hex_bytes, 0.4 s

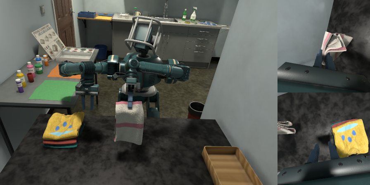R -222 582 773, 1 97 -25, -100 0 -3, 30. L -2 503 698, 2 66 -75, -1 75 66, 11. Base. Camera 1540, 4 52 85, 100 -8 0

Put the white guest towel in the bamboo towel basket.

800800800800800800BA27837D4819800800800F38800800800
